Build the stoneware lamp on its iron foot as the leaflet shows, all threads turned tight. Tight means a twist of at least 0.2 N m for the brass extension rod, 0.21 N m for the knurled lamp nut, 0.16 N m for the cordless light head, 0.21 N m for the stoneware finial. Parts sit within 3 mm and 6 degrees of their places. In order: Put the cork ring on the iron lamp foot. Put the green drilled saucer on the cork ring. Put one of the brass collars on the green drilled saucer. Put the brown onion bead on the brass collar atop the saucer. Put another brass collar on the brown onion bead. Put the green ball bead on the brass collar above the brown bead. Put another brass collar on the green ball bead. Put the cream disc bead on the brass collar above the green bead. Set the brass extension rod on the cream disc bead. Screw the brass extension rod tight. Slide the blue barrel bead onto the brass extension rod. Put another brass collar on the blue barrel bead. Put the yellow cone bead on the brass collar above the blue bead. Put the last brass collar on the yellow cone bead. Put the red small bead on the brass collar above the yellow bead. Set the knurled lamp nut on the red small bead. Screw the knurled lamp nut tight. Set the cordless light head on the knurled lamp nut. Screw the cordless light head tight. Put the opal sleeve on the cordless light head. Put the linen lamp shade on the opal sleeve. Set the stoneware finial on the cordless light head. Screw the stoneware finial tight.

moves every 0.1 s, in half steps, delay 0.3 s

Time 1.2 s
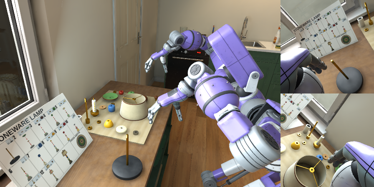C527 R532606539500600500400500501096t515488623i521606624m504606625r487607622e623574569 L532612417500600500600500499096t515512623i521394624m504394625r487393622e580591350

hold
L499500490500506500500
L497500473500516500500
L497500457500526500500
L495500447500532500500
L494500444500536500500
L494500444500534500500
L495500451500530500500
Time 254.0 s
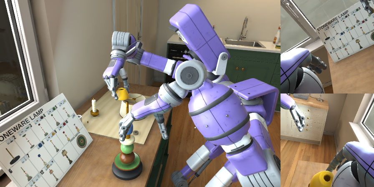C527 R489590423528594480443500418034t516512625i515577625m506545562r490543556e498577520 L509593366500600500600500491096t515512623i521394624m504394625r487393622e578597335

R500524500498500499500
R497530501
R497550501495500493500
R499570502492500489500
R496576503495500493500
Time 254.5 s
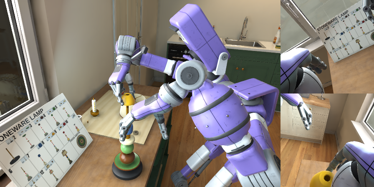C527 R493594420528594481443501418034t516512625i515577625m506545562r490543556e498579519 L509593366500600500600500491096t515512623i521394624m504394625r487393622e578597335

R499570502e502532517
R500550500
R500532500
R499514502
hold
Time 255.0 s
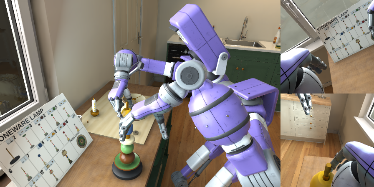C527 R493611420534592478443501418034t516513625i516577625m506545562r490543556e498589523 L509593366500600500600500491096t515512623i521394624m504394625r487393622e578597335

hold
hold
R500500500t500512498i500490499
Rt500504501i500499502m500499502r500500501
Rt500495502i500512502m500499505r500499503
Rt499481500i500524499m500499509r500499505
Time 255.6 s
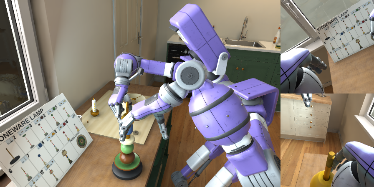C527 R493616421534592478443501418034t516513625i516578625m506545562r490543556e498591524 L509593366500600500600500491096t515512623i521394624m504394625r487393622e578597335

Rt499477498m500499509r500499505
Rt499482497i500514497m500500506r500499506
Ri500506498m500500503r500499505
Rr500499504
hold
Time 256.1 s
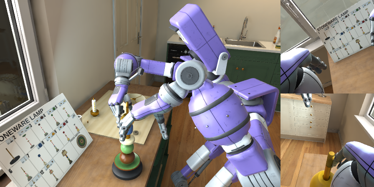C527 R493616421533592478443501418060t515496625i515600626m506543571r490542560e498591524 L509593366500600500600500491096t515512623i521394624m504394625r487393622e578597335

R495484504t500509501i500495501
R485458510t500515501i500489502
R470446529500504500500t500514499i500487502
R457452552500508500500t500511493i500487494
R458474575501516498500t500511486i500489490
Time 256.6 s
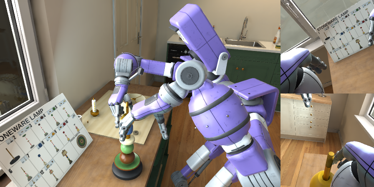C527 R492615421533592478443501418069t515490624i515604624m506543574r490540566e498591524 L509593366500600500600500491096t515512623i521394624m504394625r487393622e578597335

R472506592504526497500t501510485i501490485e535498577
R485526597505534498500t501509489i501489488
R487530602504536500500i501491493
R488530603505536498500i500497497
R488530599505534498500t500503499i500498499
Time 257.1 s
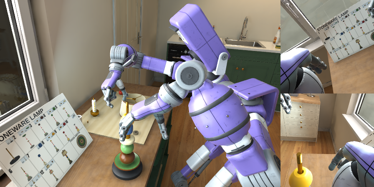C527 R483606436531591475433502426035t516513612i515582615m506543574r490540566e503588536 L509593366500600500600500491096t515512623i521394624m504394625r487393622e578597335

R488532599507534499500i500497499r500500499
R487532601507536499500t500501500i500499500r499500500
R488530603505536498500i500499500r499500500
R489530602505536498500t500503500i500497499m500500498r500500499
R487530601505536498500t500499500i500499500m500500501r501500500
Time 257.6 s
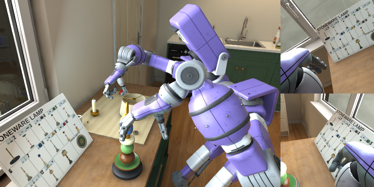C527 R479615464522593469412505452024t516520606i516573607m506543574r490540566e519591557 L509593366500600500600500491096t515512623i521394624m504394625r487393622e578597335

R487530601505534498500t501500500i500501500m500500501
R487530601505534498500r500500501
R487530601505536498500
R488530599505536498500e556502522
R487530601507536499500e552504518
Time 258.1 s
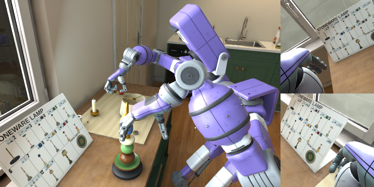C527 R475623492512594467401508485022t516520606i517572607m506543574r490540566e538593571 L509593366500600500600500491096t515512623i521394624m504394625r487393622e578597335

R487530598506534501500e546502512
R487532601504536500500e543502510
R488532599505536498500
R487528598505536498500
R488530599505536498500
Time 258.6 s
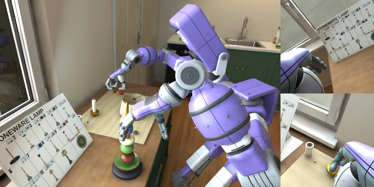C527 R471632520502595469402508519023t517521606i517573607m506543574r490540566e554593576 L509593366500600500600500491096t515512623i521394624m504394625r487393622e578597335

R488530599507536499500
R488530599507536499500
R488530599504536500500
R487530601504536500500e502508501
R487532601507536499500
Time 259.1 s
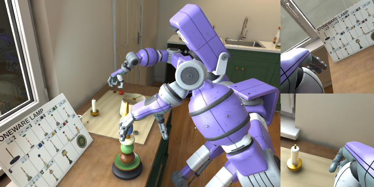C527 R467640547494596474415508551023t517521606i517573607m506543574r490540566e561593578 L509593366500600500600500491096t515512623i521394624m504394625r487393622e578597335

R485530597507534499500
R488530596505534498500
R487530598504536500500
R485530597506536501500
R486530595507536499500
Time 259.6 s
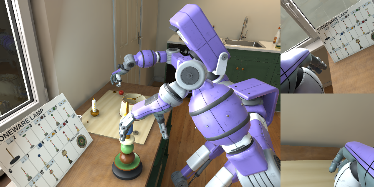C527 R464649575487598482437506577023t517521606i517573607m506543574r490540566e560593578 L509593366500600500600500491096t515512623i521394624m504394625r487393622e578597335

R486530595505536498500
R486536591505534498500
R488548580504530500500
R489556556504520500500
R493558528504510500500
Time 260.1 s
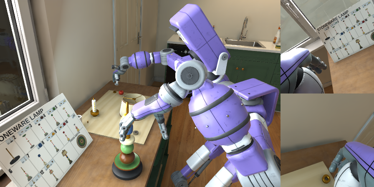C527 R460657603484598491466503594023t517521606i517573607m506543574r490540566e550594575 L509593366500600500600500491096t515512623i521394624m504394625r487393622e578597335

R497544510502504501500
R499520502
hold
hold
hold
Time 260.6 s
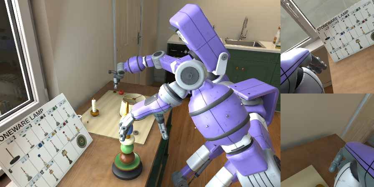C527 R458670616483598496482501598023t517521606i517573607m506543574r490540566e539598571 L509593366500600500600500491096t515512623i521394624m504394625r487393622e578597335

R498520499
R498540499
R499546497503502499500
R501540498
R501530498500500500500
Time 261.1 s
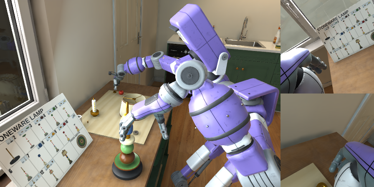C527 R458674616483598496482500598023t517521606i517573607m506543574r490540566e538599571 L509593366500600500600500491096t515512623i521394624m504394625r487393622e578597335

R500518500
hold
R500502500
hold
hold
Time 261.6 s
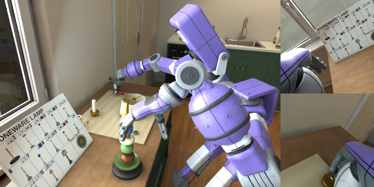C527 R458682616483598497483500599023t517521606i517573607m506543574r490540566e534602568 L509593366500600500600500491096t515512623i521394624m504394625r487393622e578597335

Rt500505500i500495500
hold
Ri500495500
Rt500502500i500495500
Rt500502500
Rt500502500i500495500
Rt500503500i500500501
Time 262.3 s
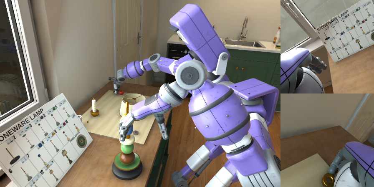C527 R458682616483598497483500599016t517525606i517568607m506543574r490540566e534602568 L509593366500600500600500491096t515512623i521394624m504394625r487393622e578597335

Rt500500499i500499500
Rt500502499i500497498m500500498r500500498
Ri501496498m500500497r500500497
Rt501504499i501495498m500500497r500500497
Rm500500497r500500497
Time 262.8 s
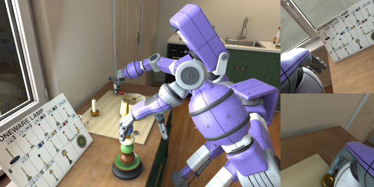C527 R458682616483598497483500599013t517526606i517565608m506543574r490540566e534602568 L509593366500600500600500491096t515512623i521394624m504394625r487393622e578597335

Rm500500497r500500497
Rt500503499m500500497r500500497
Rm500500497r500500497
R499484497
R500452496500498500500m500500497r500501498
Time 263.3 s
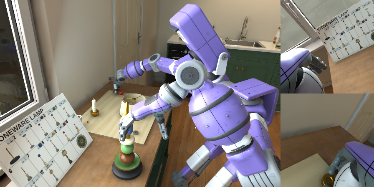C527 R458682616483598497483500599011t518528606i518564608m506544569r490540561e534602568 L509593366500600500600500491096t515512623i521394624m504394625r487393622e578597335

R505434475500490500500
R511436440500478500500
R514446414500470500500m500501499r500501499e567476528
R515454403498466499500e562486521 Le497506501
R513460402498464499500e553490516 Le503496499
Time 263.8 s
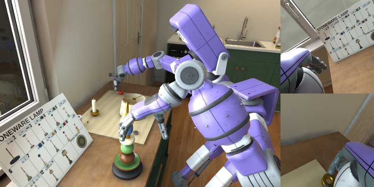C527 R458672612483598497478499597011t518528607i518564608m506544565r490541558e539598571 L509593366500600500600500491096t515512623i521394624m504394625r487393622e578597335

R513462402498464499500
R515464399498464499500
R515462399498464499500
R515460399498464499500
R515462399498464499500
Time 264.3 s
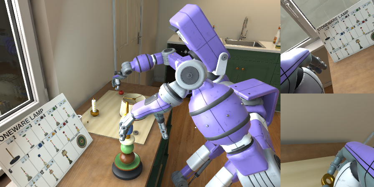C527 R462660586485598492448499585012t518528607i518564608m506545564r490542557e555594577 L509593366500600500600500491096t515512623i521394624m504394625r487393622e578597335

R514462400498464499500e511502501
R514462400498464499500e504506500
R514462400499464497500
R513460398499464497500
R513460398498464499500
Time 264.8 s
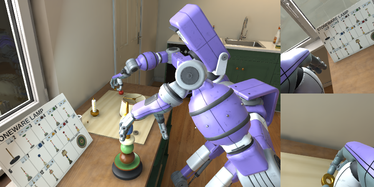C527 R467649558488598488423499563012t518528607i518564608m506545564r490542557e561592578 L509593366500600500600500491096t515512623i521394624m504394625r487393622e578597335

R513462398498464499500
R515460399498464499500
R514460400498464499500
R514460400498464499500
R513460402500464500500
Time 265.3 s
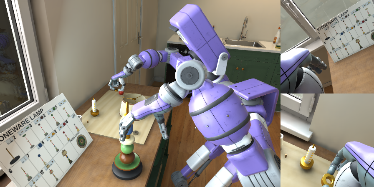C527 R471638530494599485406499534012t518528607i518564608m506545564r490542557e558592577 L509593366500600500600500491096t515512623i521394624m504394625r487393622e578597335

R513460399500464500500
R513460399498464499500
R513460402498466499500
R514460400500466500500
R514462400500464500500e424490455 Le500498500
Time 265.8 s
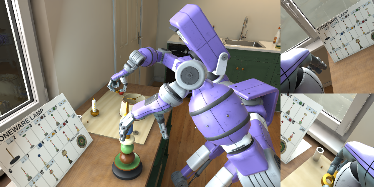C527 R476627503499599483400499501012t518528607i518564608m506545564r490542557e544593573 L509593366500600500600500491096t515512623i521394624m504394625r487393622e578597335

R514462400498464499500e427482450
R513458398498464499500
R514460400500466500500
R515460399500464500500
R514460400500464500500
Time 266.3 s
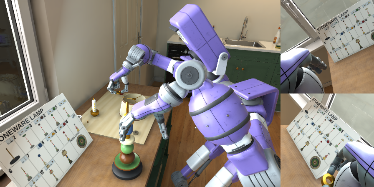C527 R480616475505599484405500467012t518528607i518564608m506545564r490542557e524591562 L509593366500600500600500491096t515512623i521394624m504394625r487393622e579596335

R513460402498466499500e447474422 Le500498500
R514460400498466499500e453472419
R514460400497466501500e458478415
R514460400499466502500e464476409
R514464409500468500500e472480415
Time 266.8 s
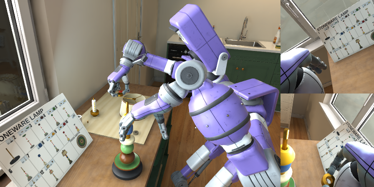C527 R484605448511599487422501438012t518528607i518564608m506545564r490542557e506586542 L509593366500600500600500491096t515512623i521394624m504394625r487393622e579596335

R511470426498474499500e482484430
R506484456498484499500
R502492480
hold
hold
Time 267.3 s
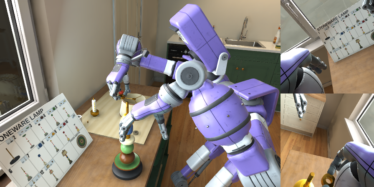C527 R488595424514599491442501419012t518528607i518564608m506545564r490542557e497580519 L509593366500600500600500491096t515512623i521394624m504394625r487393622e579596335

R501500503499500502500
hold
R500500500
R508500493
R525502484
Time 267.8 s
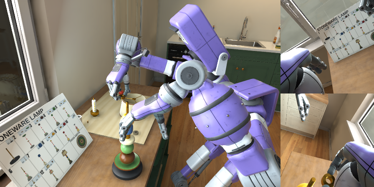C527 R488595423514599490443500418012t518528607i518564608m506545564r490542557e497579516 L509593366500600500600500491096t515512623i521394624m504394625r487393622e579596335

R530504483
R520510488
R509516496
R503518499
R500518500499500497500
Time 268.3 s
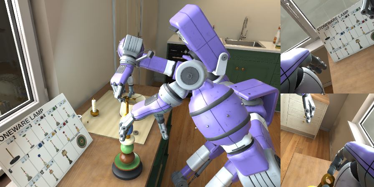C527 R493595420514599490443500418012t518528607i518564608m506545564r490542557e497579514 L509593366500600500600500491096t515512623i521394624m504394625r487393622e579596335

R500518500497500496500
R500516500493500492500
R499512502489500483500t499503498
R497512501485500478500
R497516501483500477500
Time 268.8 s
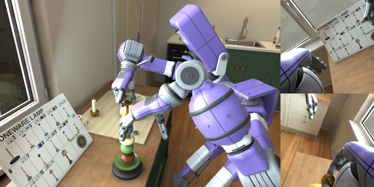C527 R494600420516598489443500418012t518528607i518564608m506545564r490542557e496582515 L509593366500600500600500491096t515512623i521394624m504394625r487393622e579596335

R499526502487500482500
R500542500494500490500e503526515
R500544500
R500536500
R500520500
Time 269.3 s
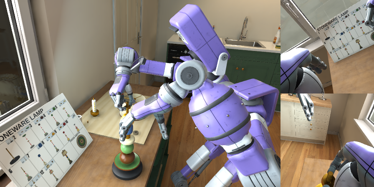C527 R494606420533592478443500418011t517528607i518565608m506545564r490542557e496591520 L509593366500600500600500491096t515512623i521394624m504394625r487393622e579596335

R500508500
hold
hold
Rt500502499i501496499
Rt500501500i500499500
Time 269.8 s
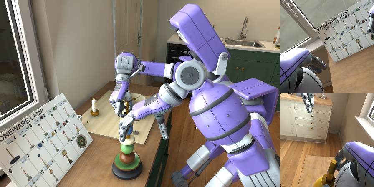C527 R494612420534591477443500418011t517528606i518565608m506545564r490542557e497594522 L509593366500600500600500491096t515512623i521394624m504394625r487393622e579596335

Rt500499500i500501500
Rt500498500
Rt500497500i500502500
Ri500502500
Rt499496500i499504500
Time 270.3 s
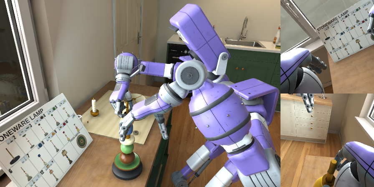C527 R494612420534591477443501418013t517528607i518566608m506545564r490542557e497594522 L509593366500600500600500491096t515512623i521394624m504394625r487393622e579596335

Rt499498500m500499504r500499503
Rt500499500m500500506r500499505
Rm500499507r500498506
Rm500500505r500499505
Rm500500504r500500504
R499494502
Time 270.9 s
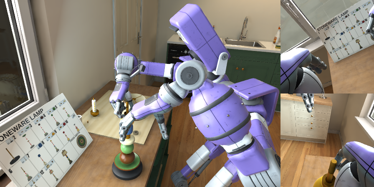C527 R494612420534591477443501418019t516523607i517570608m506544568r490541560e497594522 L509593366500600500600500491096t515512623i521394624m504394625r487393622e579596335

R489470508
R476448519500502500500
R464450544500506500500
R457468570502514501500
R468498590503524499500
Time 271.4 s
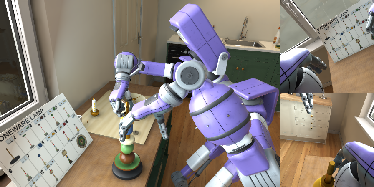C527 R493609420534591477443501418019t517523607i517570608m506544574r490541566e497593522 L509593366500600500600500491096t515512623i521394624m504394625r487393622e579596335

R486524600505532498500e542506592
R494536605505534498500e555508599
R495538607505534498500e561506591
R494536605505534498500e566506583
R494538605507536499500e573506579
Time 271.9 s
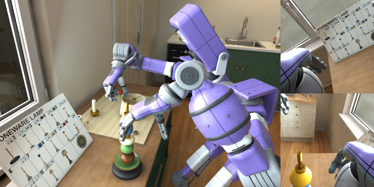C527 R485605440530592474430502429019t517523607i517570608m506544574r490541566e503591537 L509593366500600500600500491096t515512623i521394624m504394625r487393622e579596335

R494536602507536499500
R494536605505536498500
R494536605504534500500
R494538605507534499500
R495538603505534498500
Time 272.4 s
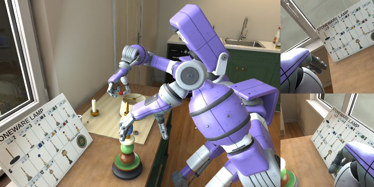C527 R483615469520593469410505457019t517523607i517570608m506544574r490541566e522593561 L509593366500600500600500491096t515512623i521394624m504394625r487393622e579597335

R494538605505536498500
R493536604507536499500
R493536604507536499500e572490519
R494536605505536498500e567494515
R494534602504536500500e560496511
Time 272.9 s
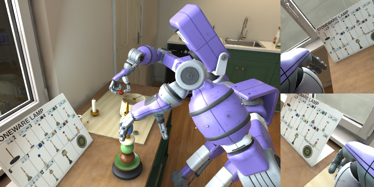C527 R481625497510594468401507489019t517523607i517570608m506544574r490541566e546592574 L509593366500600500600500491096t515512623i521394624m504394625r487393622e579596335

R494536605506536501500
R494538602505534498500
R494538605505536498500
R494536602507536499500
R494536602507536499500
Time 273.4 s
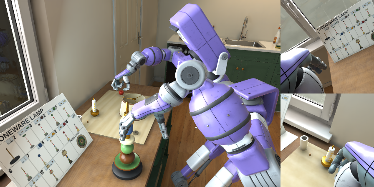C527 R478635526500596471403507523019t517523607i517570608m506544574r490541566e564590578 L509593366500600500600500491096t515512623i521394624m504394625r487393622e579596335

R494538602504536500500e512502500
R494536602504534500500e509506500
R494536602507534499500e500502500
R495538603507536499500e491500500
R493534599506536501500e488504500
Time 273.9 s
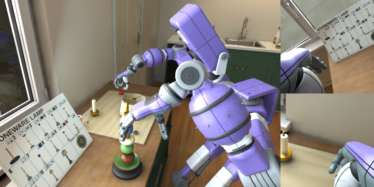C527 R476646555492597476417507555019t517523607i517570608m506544574r490541566e571588578 L509593366500600500600500491096t515512623i521394624m504394625r487393622e579596335

R493534599504536500500e479508500
R493538604505536498500e470510500
R492538601507534499500e466514499
R491534598507534499500
R493528583504530500500
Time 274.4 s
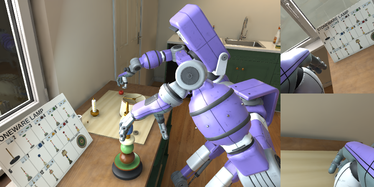C527 R474656583486598485439504580019t517523607i517570608m506544574r490541566e569589578 L509593366500600500600500491096t515512623i521394624m504394625r487393622e579597335

R495522562504524500500
R498512533
R497504510502504501500
hold
hold
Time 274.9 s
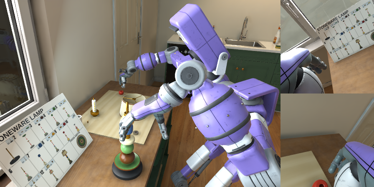C527 R472664608484598493464501593019t517523607i517570608m506544574r490541566e560592577 L509593366500600500600500491096t515512623i521394624m504394625r487393622e579596335

hold
Rt500498504i499504505
Rt501489513i498515514
Rt502476517i498527516
Rt498469511i500528508
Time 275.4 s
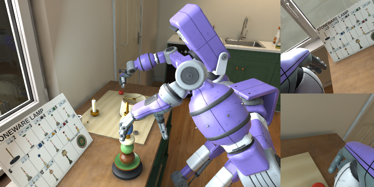C527 R472665609483598494466500594019t517523607i517570608m506544574r490541566e559592577 L509593366500600500600500491096t515512623i521394624m504394625r487393622e579596335

Rt498477503
Rt498489499i501507499
Rt499496499
hold
hold
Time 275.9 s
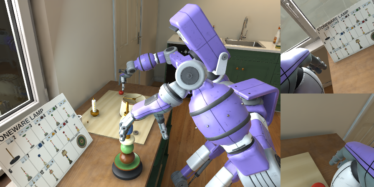C527 R472665609483598494466500594069t516490624i515604624m506544574r490541566e559592577 L509593366500600500600500491096t515512623i521394624m504394625r487393622e579596335

hold
R500504500t500509501i500496501
R500508500t500515501i500490501
R500508500t500515501i500487501
R500508500t500512500i500486500
R500508500t500506500i500488500
R500508500t500506500i500494500
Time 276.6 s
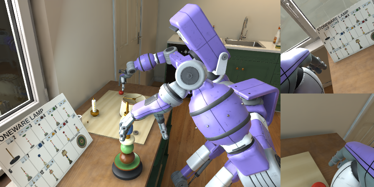C527 R472666609483598494466500594056t515500624i515597625m506544574r490541566e559592577 L509593366500600500600500491096t515512623i521394624m504394625r487393622e579596335

R501508498i500497500
R501508498t500508500i500494500m500500498r500500498
R500510500t499500500i500498500m500499500r500499500
R500510500t500499500m500500501r500500501
R500510500
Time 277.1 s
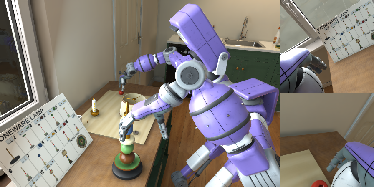C527 R472668609483598494466500594039t515510624i515584625m506544574r490541566e558592577 L509593366500600500600500491096t515512623i521394624m504394625r487393622e579596335

R500510500
R500510500
R500510500
R500512500
R500512500
